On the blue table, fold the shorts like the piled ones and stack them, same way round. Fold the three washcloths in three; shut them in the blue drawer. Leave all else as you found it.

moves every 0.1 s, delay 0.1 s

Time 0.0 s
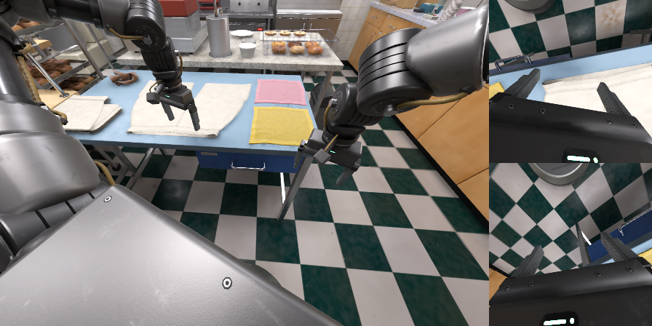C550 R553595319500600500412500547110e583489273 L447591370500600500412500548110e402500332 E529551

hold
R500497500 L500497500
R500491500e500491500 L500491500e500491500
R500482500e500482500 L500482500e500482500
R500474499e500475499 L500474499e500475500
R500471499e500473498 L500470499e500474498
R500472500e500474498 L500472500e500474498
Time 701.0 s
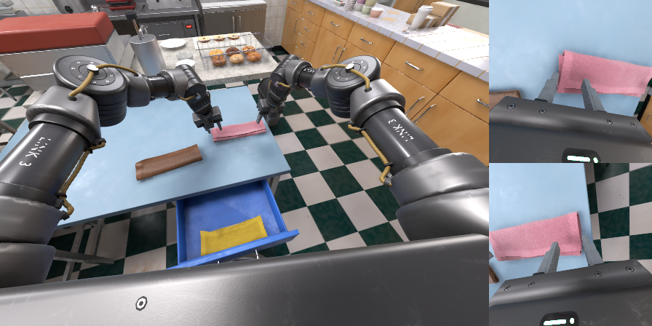C554 R523634410476595520594518530043e562550338 L466634394512595529596481520044e428545324 E494554

R500501500 L500501501
L500501501
R500500500
hold
hold
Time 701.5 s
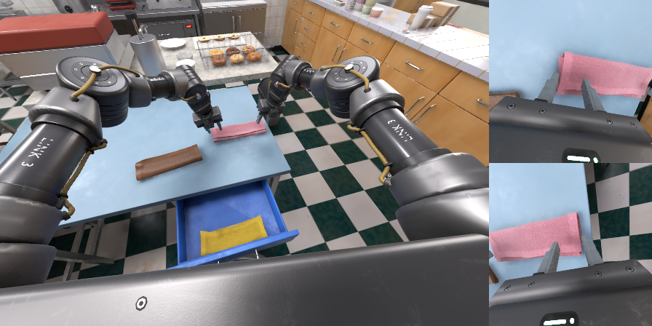C554 R523634410476595520594518530043e562550338 L466634395512595529596481520044e429545324 E494554

hold
R500506502 L499505501
R499512504 L499511502
R498517505 L499515503
R498515506 L498515503
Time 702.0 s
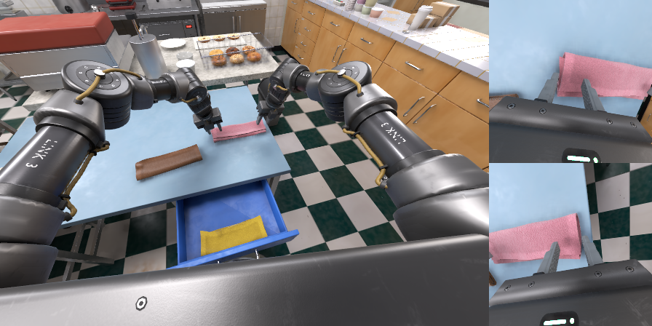C554 R523638411476595520594518530043e558554338 L466638396512595529596481520044e430548325 E494554

R499510503 L499509501500500501500
R500503502500500501500
L501499499
hold
hold
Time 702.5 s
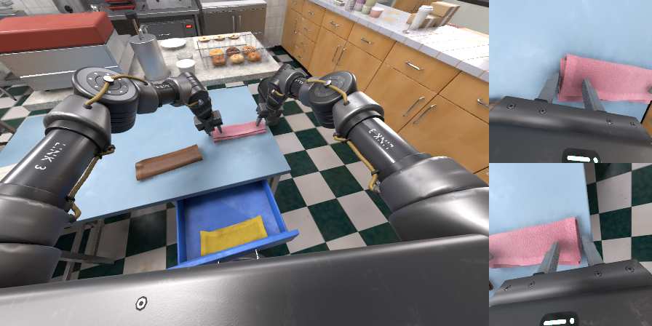C554 R523640412475595520594519530043e555557338 L466640396511595529596482520044e431550325 E494554

hold
hold
R501499499
L500499499
hold
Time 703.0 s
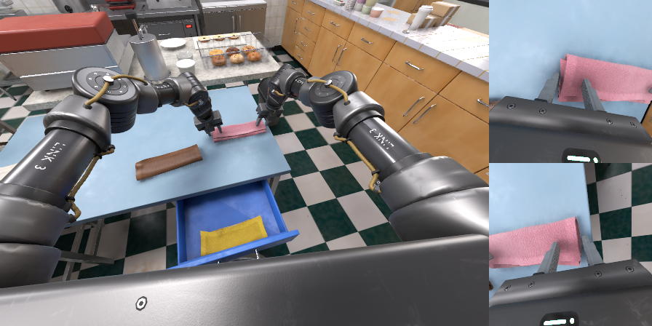C554 R523640412475595520594519530043e556557338 L466640396511595529596482520044e431550325 E494554

hold
hold
L500501500
R500501500 L500502500
R500502500 L500503500
R499503500 L500503500
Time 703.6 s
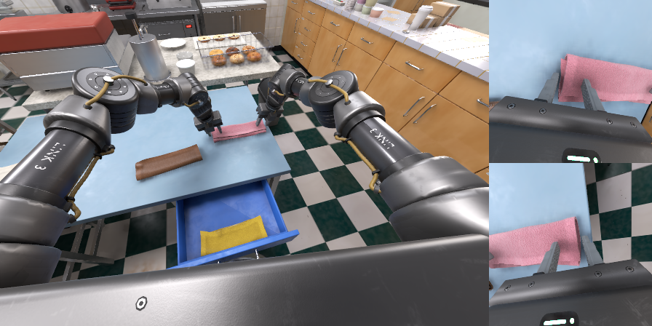C554 R523641412475595520594519530043e556557337 L466641396511595529596482520044e431550325 E494554

R499503500 L500503500500500499500
R500503500 L500503500
R501503500 L500503500
R500503500 L500503500
R500503500 L500503501
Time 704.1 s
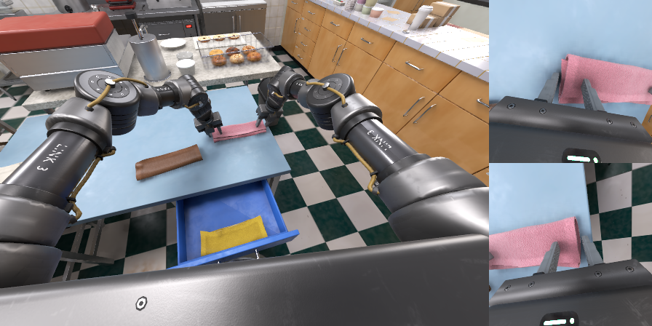C554 R523642412475595520594519530043e555559337 L466642396512595529596481520044e431551325 E494554

R500503500 L500503501
R500503500 L500503500
R500503500 L500503500
R500503500500501499500 L500503500
hold
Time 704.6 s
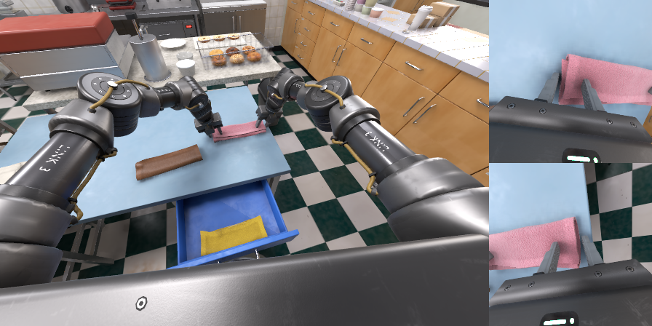C554 R523643412475595520594518530043e554560337 L466643397512595530596481520044e431552325 E494554

hold
R500503500500500499500 L500503500499500501500
R500502500500500498497 L500503500499500502496
R499502500 L501502500
R498502499499500500493 L502502501500500500492
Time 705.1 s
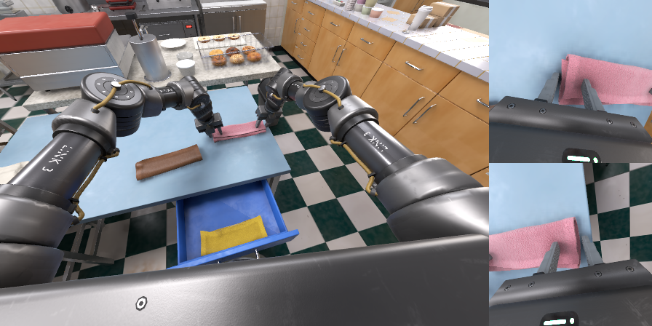C554 R523643412477595520594516529041e553560337 L466643396510595529596483520040e433552325 E494554

R498502499499500502500 L502502501500500498500
R498502499499500502495 L501502501501500497495
R498502499499499503500 L502502501501501497500
R498502500499499503496 L502502500501501497497
R498502500499499503500 L502502500500501497500
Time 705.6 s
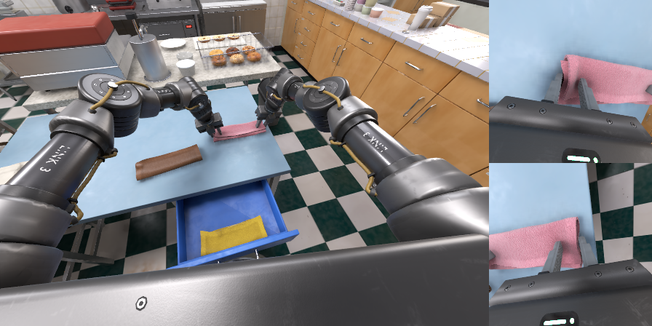C554 R522643412473594519593521530029e554560337 L467643397515594530596479519029e431553325 E494554

R498502499499499503496 L502502501500501497496
R497502499499499504500 L503502501501501496500
R498502499499499504496 L502502501501501496496
R498502499499499504500 L502502500501501496500
R498502499499499504495 L502502500501501496495
